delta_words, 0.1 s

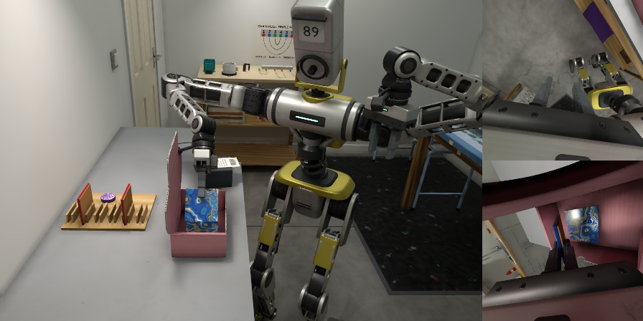R -94 565 907, 2 77 -64, -2 64 77, 7. L 352 357 799, 0 100 0, -56 0 83, 40. Base. Camera 698, 2 45 89, 100 -4 0

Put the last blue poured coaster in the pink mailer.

R down 1 close 7 L right 0 tipaway 0 B500500500
